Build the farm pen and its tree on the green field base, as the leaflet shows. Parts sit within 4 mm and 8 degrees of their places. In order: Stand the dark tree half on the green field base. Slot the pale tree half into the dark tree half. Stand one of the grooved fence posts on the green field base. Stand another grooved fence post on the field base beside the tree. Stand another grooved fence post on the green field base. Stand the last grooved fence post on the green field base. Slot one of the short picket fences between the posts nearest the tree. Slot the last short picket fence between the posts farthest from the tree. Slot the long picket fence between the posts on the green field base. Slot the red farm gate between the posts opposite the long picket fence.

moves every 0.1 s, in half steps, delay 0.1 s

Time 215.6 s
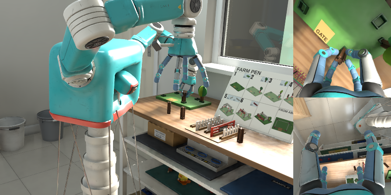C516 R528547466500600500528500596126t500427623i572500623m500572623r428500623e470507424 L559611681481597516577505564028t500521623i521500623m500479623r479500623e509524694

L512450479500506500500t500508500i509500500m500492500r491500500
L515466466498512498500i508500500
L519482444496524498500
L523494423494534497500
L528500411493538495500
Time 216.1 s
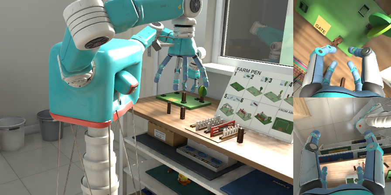C516 R528547466500600500528500596126t500427623i572500623m500572623r428500623e470507424 L564603669485598516586505550044t500529623i529500623m500471623r471500623e512524692

L529500403493542495500e552512479
L531500401493544495500
L531500401495544494500
L529502403495544494500
L529500403495542494500
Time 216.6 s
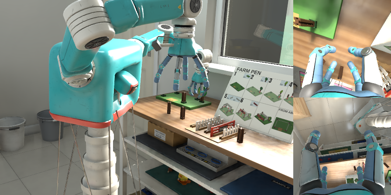C516 R528547466500600500528500596126t500427623i572500623m500572623r428500623e470507424 L572604645495599515599503515044t500529623i529500623m500471623r471500623e525528687

L529498403497542494500
L529498401499544494500
L529500401499544494500
L529500403499544494500e556514438
L531500403501542494500e556514430
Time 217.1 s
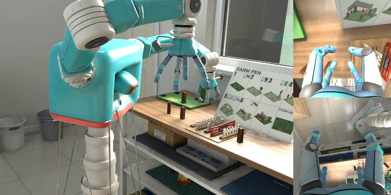C516 R528547466500600500528500596126t500427623i572500623m500572623r428500623e470507424 L581605618506599514597498475044t500529623i529500623m500471623r471500623e542534674

L529500403503542494500e551512427
L529500401503544494500
L529500403503544492500
L529500403505542491500
L529500403507542493500
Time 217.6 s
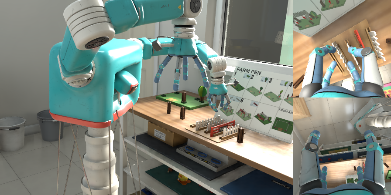C516 R528547466500600500528500596126t500427623i572500623m500572623r428500623e470507424 L591605589518598513576494435044t500529623i529500623m500471623r471500623e558538649

L529500403507542493500
L529500403507542491500
L527500405507542493500
L528498411509538493500
L523498425507532493500
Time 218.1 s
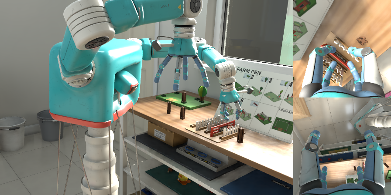C516 R528547466500600500528500596126t500427623i572500623m500572623r428500623e470507424 L600606563528595512545498411044t500529623i529500623m500471623r471500623e562541624

L516498440505526493500
L510498461504518496500
L506498477504510498500
L503498490502504498500
hold
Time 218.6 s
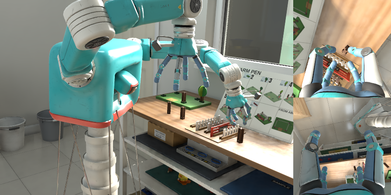C516 R528547466500600500528500596126t500427623i572500623m500572623r428500623e470507424 L603606553532594511532501405044t500529623i529500623m500471623r471500623e562542614

hold
hold
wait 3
L498504498500498502500
L500512496500494502500
L502524496500490502500
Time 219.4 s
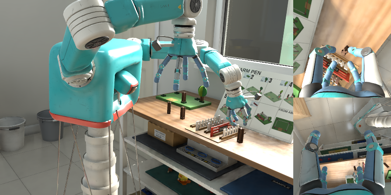C516 R528547466500600500528500596126t500427623i572500623m500572623r428500623e470507424 L603607553532594512533501405044t500529623i529500623m500471623r471500623e562542613

L502534496502490502500t500498500i497500500m500503500r503500500
L502540498t500495499i491500498m500508498r508500498
L502536502500498500500t500498500i497500500m500502500r502500500
L502530504t500494498i490500497m500509497r509500497
L500522502t500501501i502500501m500498501r499500501
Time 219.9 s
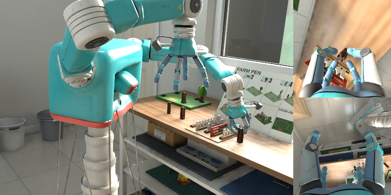C516 R528547466500600500528500596126t500427623i572500623m500572623r428500623e470507424 L604617552530594514538502408037t500525622i524500623m500476622r475500622e561548609

hold
L498500500r496500502
Lt500497501i497500501m500503501r502500501
Lt500495500i495500500r504500500
Lt500494500i494500500m500505500r505500500
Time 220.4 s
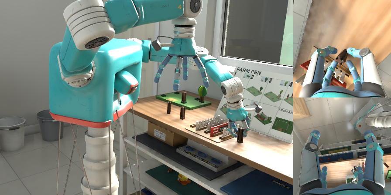C516 R528547466500600500528500596126t500427623i572500623m500572623r428500623e470507424 L604620552530594514538502408035t500524623i524500624m500476623r476500623e561550609

Lt500494500i494500500m500506500r505500500
Lt500495500i494500500m500506500r505500500
Lt500495500i494500500m500506500r505500500
Lt500494500i494500500m500506500r505500500
Lt500495500i494500500m500506500r505500500
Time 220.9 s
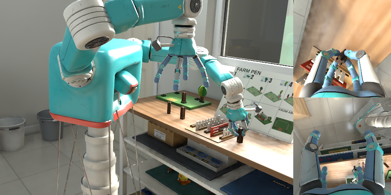C516 R528547466500600500528500596126t500427623i572500623m500572623r428500623e470507424 L604620552530594514538502408018t500515623i515500624m500484624r483500623e561550609

Lt500494500i494500500m500506500r505500500
Lt500495497i492500496m500507496r506500497
Lt500487492i480500487m500520488r519500489
Lt500479485i470500476m500530477r529500479
Lt500477484i468500474m500531475r530500477
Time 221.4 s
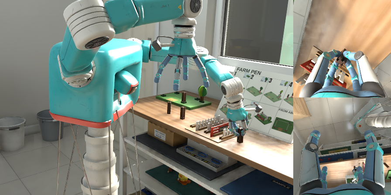C516 R528547466500600500528500596126t500427623i572500623m500572623r428500623e470507424 L604620552530594514538502408011t500512623i512500623m500488623r487500622e561550609

Lt500478485i469500476m500531477r529500479
Lm500530477r528500479
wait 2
L496486498
L490472497
L484450496
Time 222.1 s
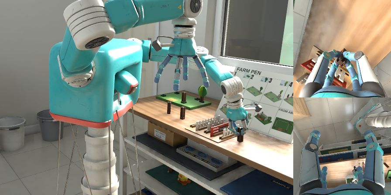C516 R528547466500600500528500596126t500427623i572500623m500572623r428500623e470507424 L604618552530594514538502408011t500512623i512500623m500488622r487500622e561549609

L479434492
L477426490
L475426490
L475426492
L475426494
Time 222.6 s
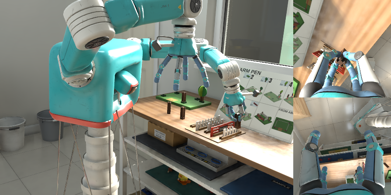C516 R528547466500600500528500596126t500427623i572500623m500572623r428500623e470507424 L598601550530594514538501407011t500512623i512500623m500488622r487500622e562540610

L474428506500504502500
L476436526500508502500
L481456556502514504500
L486474582503518506500
L487488598501522506500
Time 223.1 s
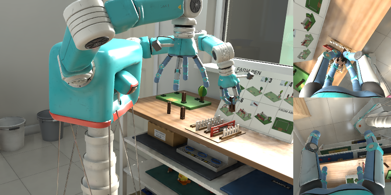C516 R528547466500600500528500596126t500427623i572500623m500572623r428500623e470507424 L592585560529595512529503404011t500512623i512500623m500488622r487500622e561529624

L488494604501524506500e485490614
L488498608501524506500e475488615
L490498609501524506500
L490496609500524504500
L490496607500524504500
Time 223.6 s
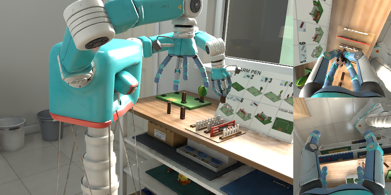C516 R528547466500600500528500596126t500427623i572500623m500572623r428500623e470507424 L589585589526596505506504400011t500512622i512500623m500488622r487500622e553527655

L490498605500524504500
L490498607500524504500
L490496607500524504500m501530478
L490496607500526504500
L490498607500526504500
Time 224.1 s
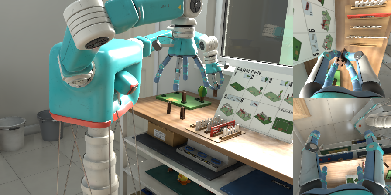C516 R528547466500600500528500596126t500427623i572500623m500572623r428500623e470507424 L586585618523597499483503402011t500512622i512500623m500488622r487500622e535526679

L490498607500524502500
L490496609500524502500
L490496607500526502500
L490498607500526502500
L490498607500524502500m501529478r528501480
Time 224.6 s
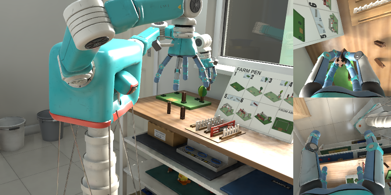C516 R528547466500600500528500596126t500427623i572500623m500572623r428500623e470507424 L583585647520598494461502408011t500512622i512500623m500488622r487500622e514522691

L490498607500524502500i469501476m501529478r528501480
L490498607498526500500i469501476m501529478r528501480
L490498607498526500500i469501476m501529478r528501480
L490498607500526500500i469501476m501529478r528501480
L490498607500526500500i469501476m501529478r528501480
